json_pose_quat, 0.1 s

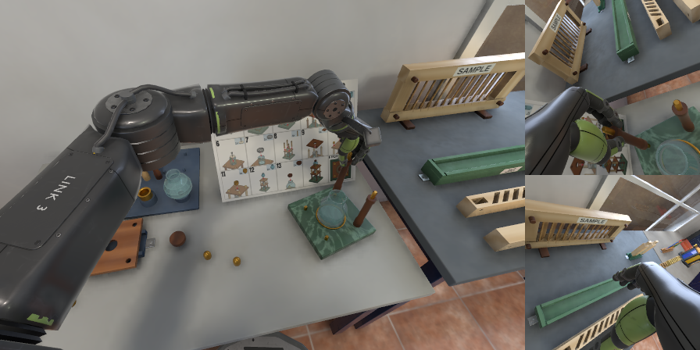R 521 -523 1091, -1 0 -100, 76 -64 0, 96, tips 15 -12 123, 21 106 124, 4 106 125, -13 107 122, -28 104 102. L 514 -199 892, 0 0 -100, -50 86 0, 12, tips 15 -34 124, 23 -59 125, 5 -63 125, -10 -43 55, -22 -42 51. Base. Camera 101 -2 1307, 66 2 -75, 2 -100 0
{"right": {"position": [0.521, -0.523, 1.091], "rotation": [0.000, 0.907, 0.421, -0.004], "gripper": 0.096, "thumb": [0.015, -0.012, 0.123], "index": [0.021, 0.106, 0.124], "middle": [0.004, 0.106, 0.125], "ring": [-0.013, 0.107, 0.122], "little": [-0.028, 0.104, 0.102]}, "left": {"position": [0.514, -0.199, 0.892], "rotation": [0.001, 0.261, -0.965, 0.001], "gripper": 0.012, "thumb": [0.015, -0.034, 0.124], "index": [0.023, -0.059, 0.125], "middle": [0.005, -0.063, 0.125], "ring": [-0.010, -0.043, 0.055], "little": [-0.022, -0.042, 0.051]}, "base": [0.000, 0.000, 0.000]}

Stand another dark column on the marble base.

{"right": {"rotation": [0.001, 0.907, 0.421, -0.004]}, "left": {"position": [0.513, -0.200, 0.880], "rotation": [0.006, 0.261, -0.965, 0.003], "gripper": 0.000, "thumb": [0.016, -0.052, 0.118], "index": [0.022, -0.051, 0.122], "middle": [0.005, -0.053, 0.121], "ring": [-0.010, -0.044, 0.055]}}
